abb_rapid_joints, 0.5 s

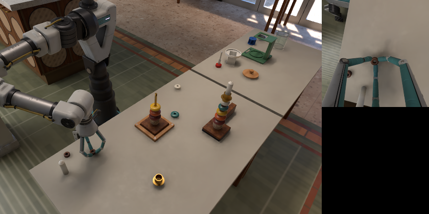R joints 85 93 -94 117 -97 76 -136, 365 -423 20, 0 0 -100, 94 -34 0, 20, tips 0 -18 199, 12 8 199, -13 9 199. Torso joints 261. Base. Camera 912 -789 864, -37 63 -68, 84 54 5
MoveAbsJ [84.9,93.4,-93.7,116.5,-96.7,76.0,-135.9], vmax, fine, tool0;
g_MoveTo 19.6;
Set_thumb [0.0,-18.2,199.1];
Set_index [12.4,7.6,198.9];
Set_middle [-13.0,8.9,198.8];
Set_torso [261.3];
Set_base [0.0,0.0,0.0];

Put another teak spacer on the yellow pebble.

MoveAbsJ [90.8,83.5,-85.7,119.7,-91.5,89.1,-123.2], vmax, fine, tool0;
g_MoveTo 4.0;
Set_thumb [0.0,-7.5,195.5];
Set_index [0.4,0.0,194.1];
Set_middle [-2.6,0.0,194.6];
